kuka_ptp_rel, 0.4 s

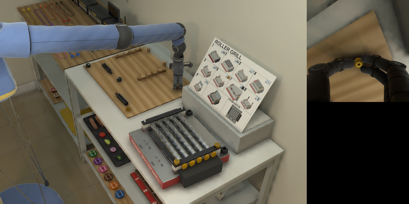R joints 78 13 -104 26 -71 9 -126, 1028 -285 898, 0 1 -100, -62 -79 -1, 14, tips 0 -20 157, 15 17 160, -15 18 160. Torso joints 905. Base. Camera -150 -1535 2160, 48 61 -63, 78 -62 0

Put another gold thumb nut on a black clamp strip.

PTP_REL {A1 1.81, A2 2.12, A3 1.12, A4 4.70, A5 -1.54, A6 -1.45, A7 1.91}
GRIP(0.1)
SET_thumb({thumb_x 0.0, thumb_y -1.5, thumb_z 0.8})
